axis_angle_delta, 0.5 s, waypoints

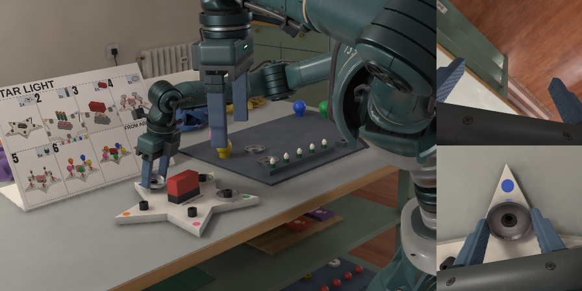R 584 -150 47, 24 -8 -97, -28 -96 1, 54. L 268 318 329, 0 0 -100, 0 100 0, 110. Base. Camera 71 1070 562, 26 -91 -32, -96 -26 -5

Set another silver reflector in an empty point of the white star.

right position: 0.3 -0.1 -0.2; rotation: 0.31 0.95 0.01 6.4; gripper: 4.4
base: 0.0 0.0 0.0
